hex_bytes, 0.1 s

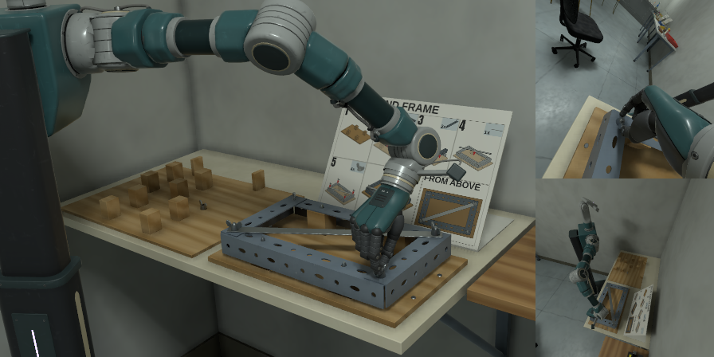R 159 555 1042, -4 100 -5, -74 -6 -67, 5, tips 5 32 124, 18 60 125, 6 44 69, -10 41 61, -22 40 56. Base. Camera 633, -3 34 94, 100 7 0

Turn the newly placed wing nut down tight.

8008008007F58305E8F348047E68057FC81480180080080C80B80881180A7F9815800800800
